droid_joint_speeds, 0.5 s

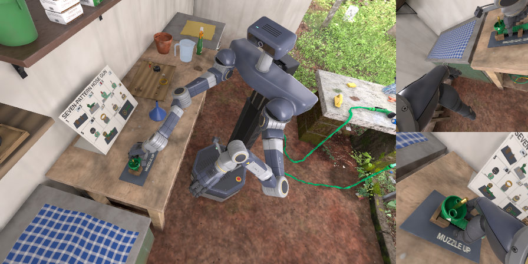R joints -14 79 -71 26 33 -84 87, 685 -21 45, -1 3 -100, 70 -71 -2, 42, tips 15 18 124, 24 76 126, 7 76 125, -10 40 59, -21 39 54. L joints 58 65 -55 110 52 -98 29, 490 277 172, 0 0 -100, -100 0 0, 96, tips 15 12 123, 21 -106 124, 4 -106 125, -13 -107 122, -28 -104 102. Torso joints 582. Base. Camera 749 499 982, -38 -47 -80, -86 50 11

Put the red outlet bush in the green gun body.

[0.02, 0.04, 0.02, 0.04, 0.00, -0.06, -0.02, 0.54, 0.000, 0.000, 0.000, 0.000, 0.000, 0.000, 0.000, 0.000, 0.000, 0.001, -0.001, 0.004, -0.001, 0.000, 0.003, 0.00, 0.00, 0.00, 0.00, 0.00, 0.00, 0.00, 0.00, 0.000, 0.000, 0.000, 0.000, 0.000, 0.000, 0.000, 0.000, 0.000, 0.000, 0.000, 0.000, 0.000, 0.000, 0.000, 0.000, 0.000, 0.000, 0.000]
